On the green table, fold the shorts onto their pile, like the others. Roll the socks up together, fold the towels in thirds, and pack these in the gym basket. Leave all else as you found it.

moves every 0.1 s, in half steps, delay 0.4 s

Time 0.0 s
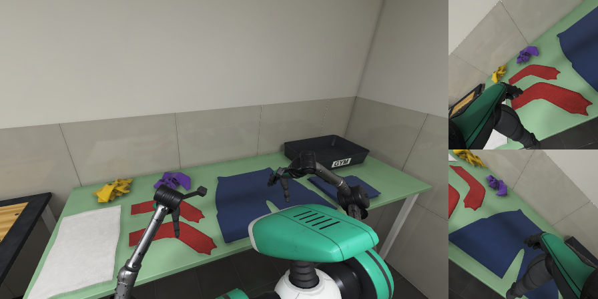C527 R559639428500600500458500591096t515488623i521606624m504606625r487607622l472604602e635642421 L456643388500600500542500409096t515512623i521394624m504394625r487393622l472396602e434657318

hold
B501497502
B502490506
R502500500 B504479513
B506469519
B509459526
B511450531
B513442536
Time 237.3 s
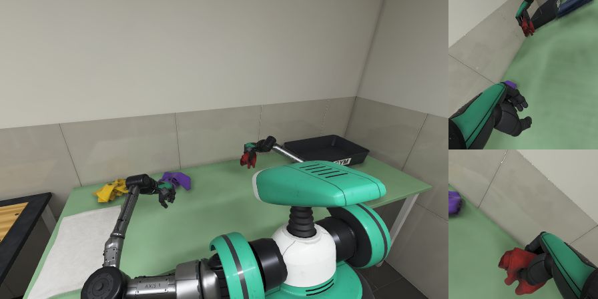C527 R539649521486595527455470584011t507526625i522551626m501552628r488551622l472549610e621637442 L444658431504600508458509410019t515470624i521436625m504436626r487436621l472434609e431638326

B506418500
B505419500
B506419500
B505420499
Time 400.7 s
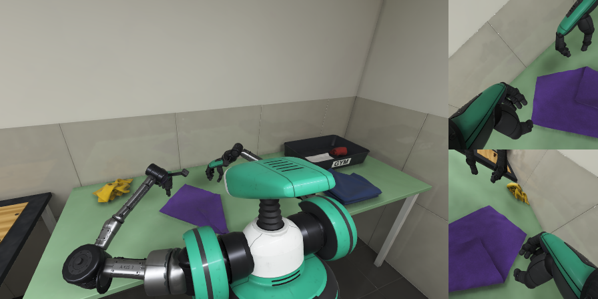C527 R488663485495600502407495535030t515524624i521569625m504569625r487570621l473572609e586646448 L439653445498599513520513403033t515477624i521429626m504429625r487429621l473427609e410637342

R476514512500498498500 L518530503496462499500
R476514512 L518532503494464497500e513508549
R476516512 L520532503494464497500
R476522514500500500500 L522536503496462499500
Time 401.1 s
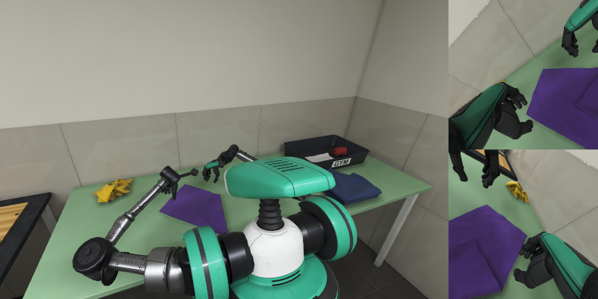C527 R484666488495600502407495535030t515524624i521569625m504569625r487570621l473572609e581647448 L442660445497600509545509411033t515477624i521429626m504429625r487429621l473427609e411640350

R473528516500500498500 L525542506496462499500
R471534518 L527548506496462497500
R473532518500500498500 L527546508496464497500
R480526513 L521536505498474498500e521510536
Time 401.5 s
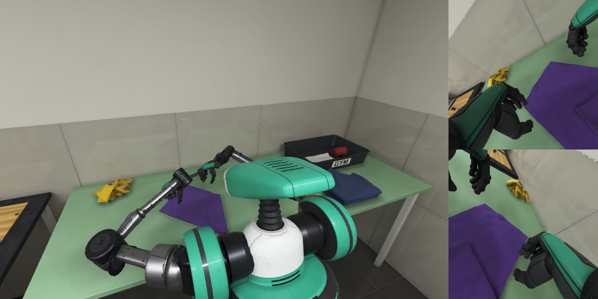C527 R479670491496600501406496534030t515524624i521569625m504569625r487570621l473572609e575646447 L446666446497600505567506426033t515477624i521429626m504429625r487429621l473427609e414642359

R487514506 L514520504498484498500e511498520
R496506501 L506508501
R498502500 L502502498500498500500
R500500500
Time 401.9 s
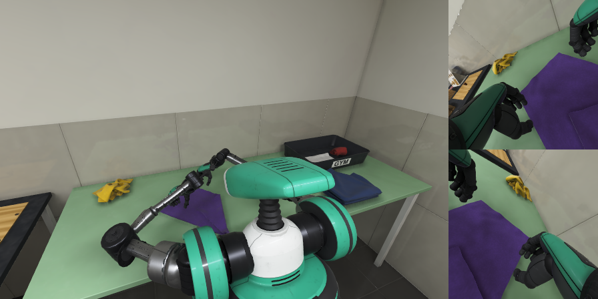C527 R473676494498600501406498534030t515524624i521569625m504569625r487570621l473572609e567646445 L451675447497600502584503446033t515477624i521429626m504429625r487429621l473427609e419647370

hold
hold
hold
R498516498 L500518498
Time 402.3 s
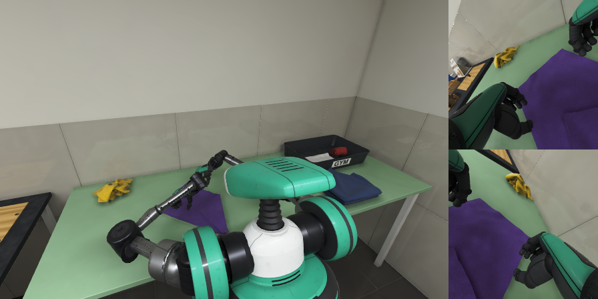C527 R472678495498600501406498534030t515524624i521569625m504569625r487570621l473572609e565646445 L453678447498600501588502452033t515477624i521429626m504429625r487429621l473427609e420647372

R496536497 L499536496
R497548495 L497548495
R496542497 L497542495
R498528498 L499528496
R498510498
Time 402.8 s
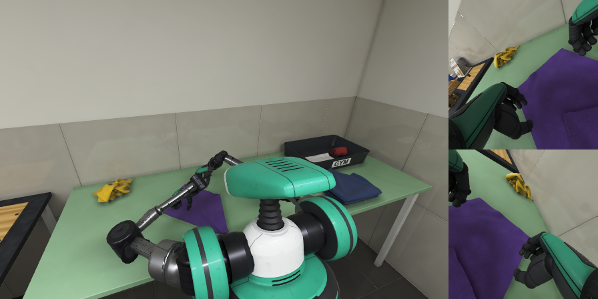C527 R471680495498600501406498534030t515524624i521569625m504569625r487570621l473572609e565647444 L453680447498600501588502452033t515477624i521429626m504429625r487429621l473427609e420647372

hold
hold
hold
R500504500 L500504500
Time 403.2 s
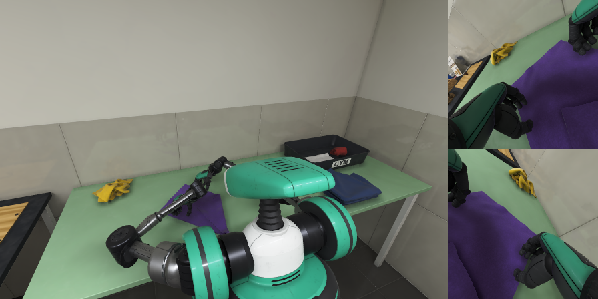C527 R471688495498600501406498534030t515524624i521569625m504569625r487570621l473572609e565651443 L452688446498600501588502452033t515477624i521429626m504429625r487429621l473427609e420650370

R500512500 L502514500
R500516500 L502518500
R500512500 L500514500
R500508500 L500508500
R500508500 L500508498
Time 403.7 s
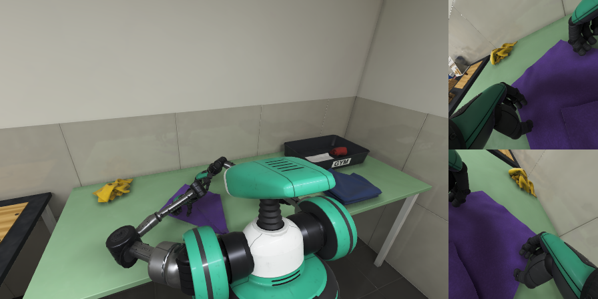C527 R471688495498600501406498534030t515524624i521569625m504569625r487570621l473572609e565651443 L452688446498600501588502452033t515477624i521429626m504429625r487429621l473427609e420651369

L500508500t500499500
hold
Li500500499
Rm500500501 Lm500501500
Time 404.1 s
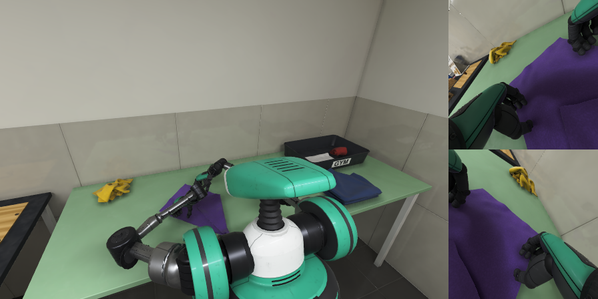C527 R471690495498600501406498534030t515524624i521569625m504569625r487570621l473572609e565652443 L452691446498600501588503452033t515477624i521429626m504429625r487429621l473427609e420652369

hold
Rt500500501
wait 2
Li500500501m500500501
Rt500504500i500498500m500497500r500497500l500497500 Lt500498500i500501500m500502500r500502500l500503500
Rt500507499i500496500m500494499r500495500l500495500 Lt500495500i500504500m500505500r500504500l500505500
Ri500496500l500495500 L498506500i500505500m500505500r500504500l500505500
Rt500506500i500496500m500495500r500495500l500495500 Lt500495500m500505500r500504500l500505500
R500506502t500504500i500496500m500496500r500495500l500495500 Lt500495500i500504500m500505500r500504500l500505500
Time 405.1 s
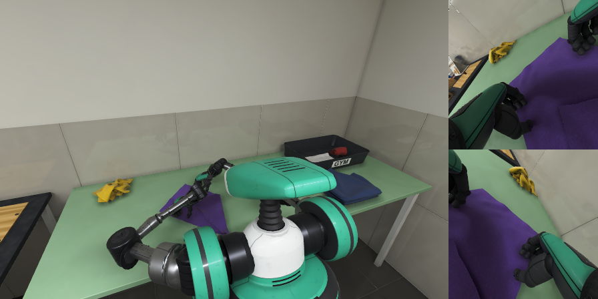C527 R471690495498600501406498534029t515524625i521569625m504569626r487570621l473572609e564652443 L452691446498600501588502452032t515477624i521429625m504430625r487429621l473427609e420652369

Rt500504500i500496500m500496500r500495500l500495500 Li500505500m500505500r500504500l500505500
Rt500505500i500495500m500495500r500495500l500495500 L500504500t500495500m500505500r500504500l500505500
Rt500505500i500495500m500495500r500495500l500495500 Lt500495500i500505500m500505500r500504500l500505500
Rt500506500i500495500m500495500r501495500l500495500 L500506500t500495500i500505500m500505500r500504500l500505500
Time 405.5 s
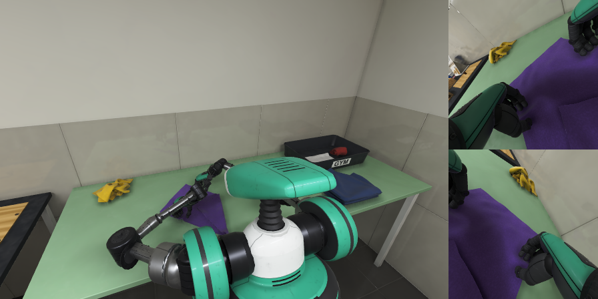C527 R471690495498600501406498534018t515530625i521564625m504563625r487564621l473566609e564652443 L452691446498600501588502452023t515472624i521434625m504436625r487434621l472434609e420652369

Rt500502499i500494499m500494499r501495500l500495500 Lt500495500i500505500m500505500r500504500l500505500
Ri500493499m500493499r500495500l500495500 Lt500495500i500505500m500505500r500504500l500506500
Ri500493499m500498499r500495500l500495500 Lt500494500i500505500m500505500r500505500l500506500
R500506500i500494500r500495500l500495500 Lt501493500i500505500m500506500r500505500l500506500
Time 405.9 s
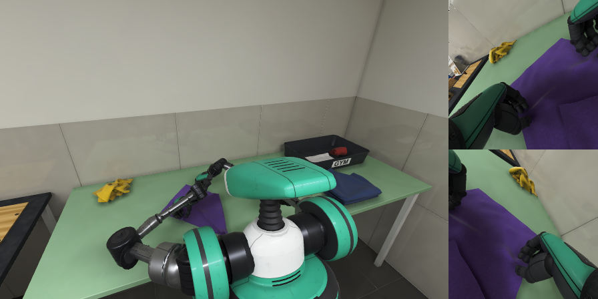C527 R470690495498600501406498534012t515532625i521560626m504559626r487557622l473559609e564652443 L452691446498600501588502452012t515468625i521440625m504442625r487440621l472441609e420652369

Ri500495500r500495500l500496500 Lt501496499i500506499m500507499r500505500
Ri500494499l500497500 Lt501497499i500507499m500502499r500505500
R500506502t501510498m500497499r500499500l500499500 L500506500t501488496m501504497r500506500
Rt502524492i499489495m501493497 L500506500t503473490i499511495m501507496r500504500
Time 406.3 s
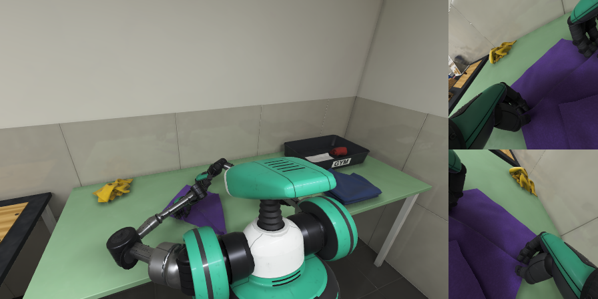C527 R470690495498600501406498534008t515532625i521553625m504556626r488551622l472553609e564652443 L452690446498600501588503452004t514465625i521446626m504446626r487445621l472448610e420652369

Rt504536484i498483491m501489495 Lt505461482i498518491m501511494
Rt504538481i497481490m501488495r500499500 Lt505458479i497520490m501512494
R500506500 Lt505460479
Rt505535482i498478490 Li498521490
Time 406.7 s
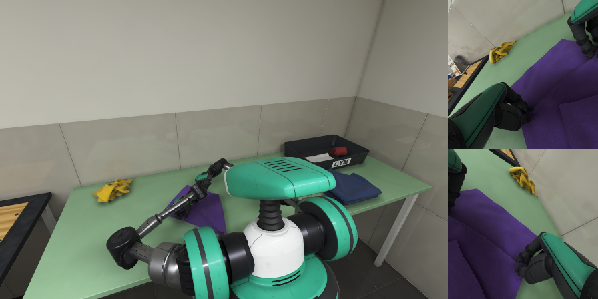C527 R470690495498600501406498534005t515533625i521550626m504557625r487547622l472549609e564652443 L452690446498600501588503452001t515465625i522448626m504448626r487452622l472451609e420652369

Ri497478490
R500506502m500492496
Rt505535482i497477489
hold
R500508500t505536482
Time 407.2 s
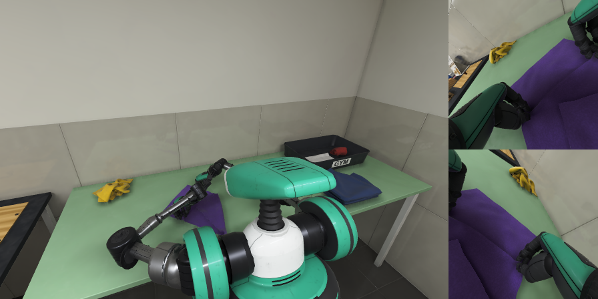C527 R470690495498600501406498534000t515537624i521552626m505551624r487547622l472549609e565652443 L452690446498600501588503452000t515461625i522447626m505448626r487453622l472451609e420652369

Rm500492496
hold
R500506502498500500500 L498508500
Rm501491496
L498506500
hold
Rt506536482
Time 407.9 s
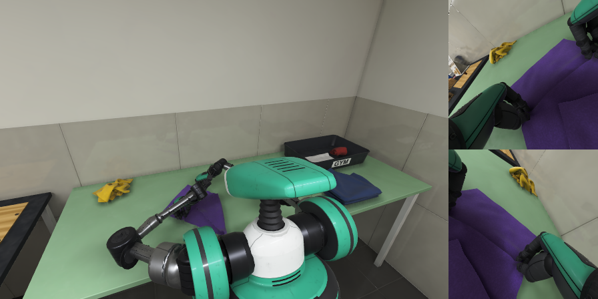C527 R470690495498600501406497534000t514538624i522551626m504551624r487547622l472549609e565652443 L452690446498600501588503452000t515461625i521447626m505449626r487453622l472451609e420652369

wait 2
R504492499 L498490500
R509474497502502502500 L498472500
R515448496i496476488 L500446502502500502500
R519428495503502505500 L502428500501502504500
R523418493503506505500 L504420503501506504500e494452511
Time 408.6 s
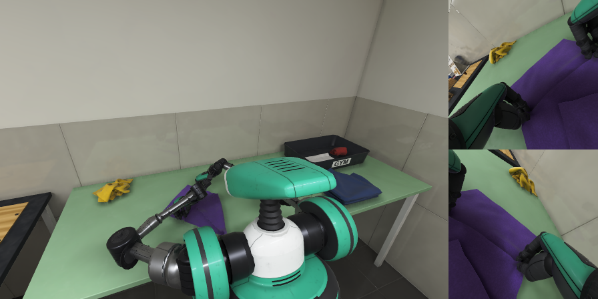C527 R470690495498600500406498534000t514538624i522551626m504551624r487547622l472549609e564652443 L452690446498600501588503452000t515461625i521447626m505449626r487453622l472451609e420652369

R527422494501510504500 L503422505501510504500e493434509
R531424497501514504500 L503424509503514505500e491428503
R533424497501516504500 L504424511503516505500e496432501
R533426497501518504500 L506424513503516505500e498446502
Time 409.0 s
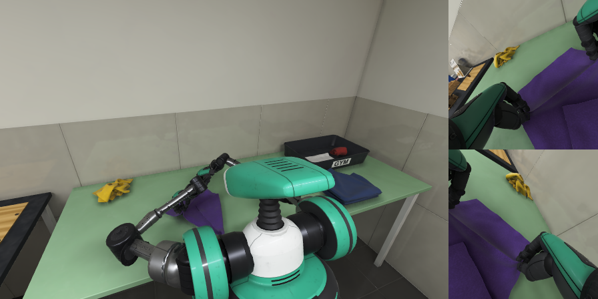C527 R473679494495600502407495536000t513539624i522551626m504551624r487547622l472549609e569650445 L452679447496600502587504452000t515461625i521447626m505449625r487453622l472451609e420649371

R533424499501518504500 L506424515503516505500
R532426501503518505500 L507426517503518505500
R534424503503516505500 L507424521503518505500
R534426505502518502500 L508424524504518503500
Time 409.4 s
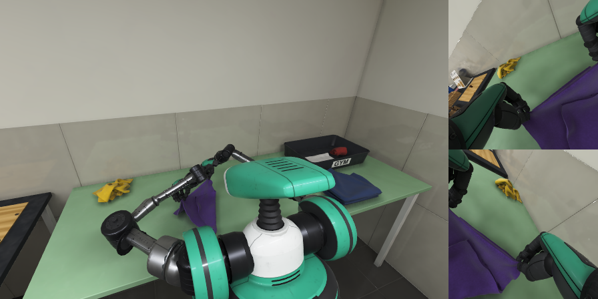C527 R479664493492600504411491545000t513539624i522551626m504551624r488547622l472549609e576646447 L453664449493600505582508443000t515461625i521447626m505449625r487453622l472451609e418636372

R534426505502518502500e517462505 L508424526504518503500
R533426507503518505500 L510426528504520503500
R535428509503518505500 L510428530503520505500e514466514
R534430513504518503500 L511430534503518505500e516468517
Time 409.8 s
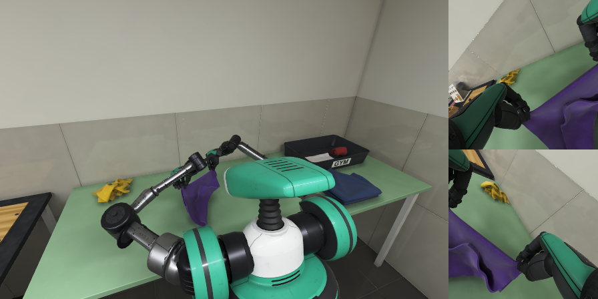C527 R486649493490599508418487555000t513539624i522551626m504551625r488547622l472549609e581641449 L454648453491599508574512434000t515461625i521447626m505449625r487453622l472451609e419629373

R534430515504520503500 L510430538506518503500e519468519
R534434517502520502500 L512434542506520503500e521472521
R533432519504520503500 L511432546506520503500
R533436519504518503500 L513436547504520503500
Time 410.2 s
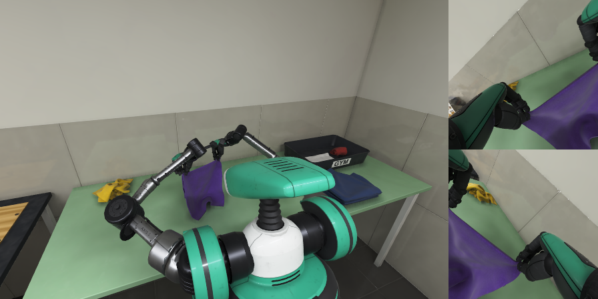C527 R493634495488599511426484565000t513539624i522551626m504551625r487547622l472549609e584634449 L456634459490599511564515425000t515461625i521447626m505449625r487453622l472451609e422623377

R533434521504518503500m501490495 L513436547504518503500
R531436521504520501500 L513436547506518501500
R529438521502520500500 L513438549504518501500
R527440522502518500500 L510440552504520501500
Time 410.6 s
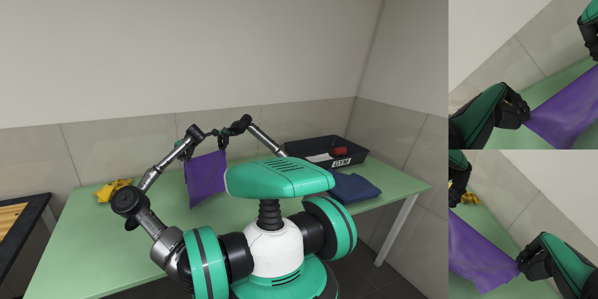C527 R500620499488598515436481575000t513539624i522551626m504551625r487547622l472549609e585627449 L458620468490598515553518417000t515461625i521447626m505449625r487453622l472451609e426616381

R529440525502518500500 L512440554504520501500
R529442525504520501500 L512440554504518501500
R527444522504520501500 L512444552504518501500
R522458518502514500500 L510458540502514502500
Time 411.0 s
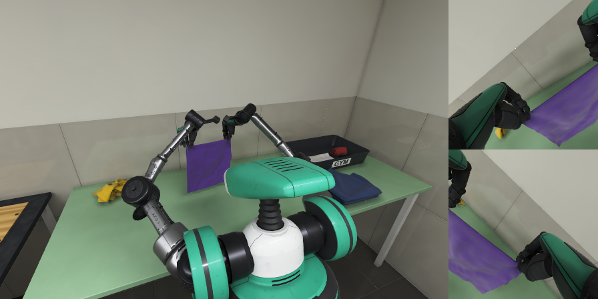C527 R506607503489598517447479582000t512539624i522551626m503551625r487547622l472549609e584620448 L461607478491598518542520411000t515461625i521447626m505449625r487453622l472451609e433611387

R513472510500508500500 L507474523502508502500
L502488510
hold
hold
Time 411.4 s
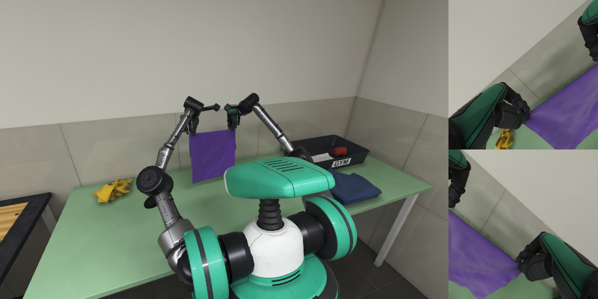C527 R512596508491597520458478588000t512539624i522551626m503551625r487547622l472549609e582612446 L464596489494598520530521407000t515461625i521447626m505449625r487453622l472451609e444605393

hold
hold
hold
hold
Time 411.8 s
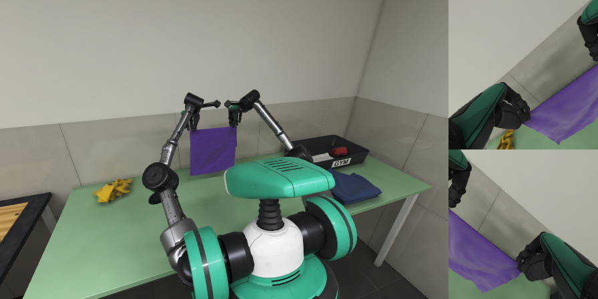C527 R512594509491598520460478589000t512539624i522551626m503551625r488547622l472549609e580609445 L464594491493598521528522406000t516461625i521447626m505449625r487453622l472451609e449602395

hold
hold
hold
hold
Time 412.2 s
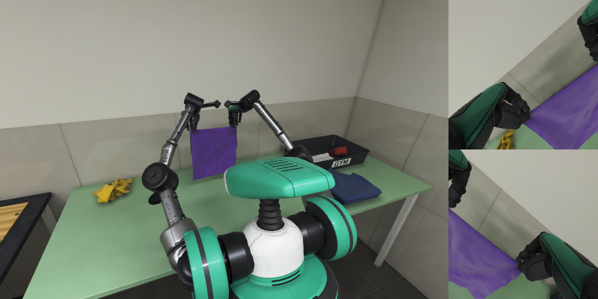C527 R513594509491597520460478589000t512539624i522551626m503551625r488547622l472549609e580609445 L464594491493598521528522406000t516461625i521447626m505449625r487453622l472451609e448602395

hold
hold
hold
hold
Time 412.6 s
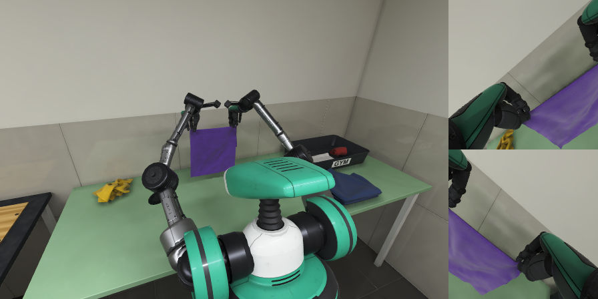C527 R512594509491597520460478589000t512539624i522551626m503551625r488547622l472549609e580609445 L464594491493598521528522406000t516461625i521447626m505449625r487453622l472451609e448602395

hold
hold
hold
hold
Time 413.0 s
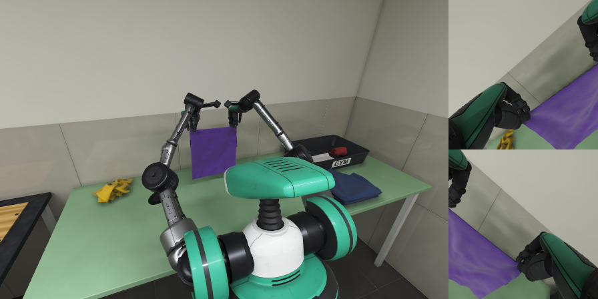C527 R512594509491597520460478589000t512539624i522551626m503551625r487547622l472549609e580609445 L464594491493598521528522406000t516461625i521447626m505449625r487453622l472451609e448602395

hold
hold
hold
hold
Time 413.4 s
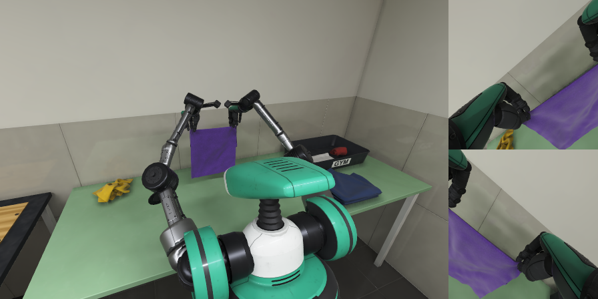C527 R512594509491597520460478589000t512539624i522551626m503551625r487547622l472549609e580609445 L464594491493598521528522406000t516461625i521447626m505449625r487453622l472451609e448602395

hold
hold
hold
hold
